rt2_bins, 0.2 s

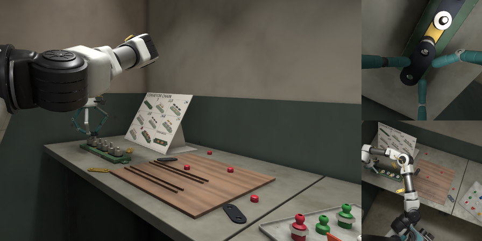R 659 -283 50, 5 -7 -100, -36 93 -8, 37, tips 0 -27 167, 20 13 167, -21 13 167. Base. Camera -530 -242 285, 92 -37 -13, -37 -93 2

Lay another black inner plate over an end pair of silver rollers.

0 127 127 123 128 128 128 222 128 128 128 128 128 128 128 128 128 128 128 128
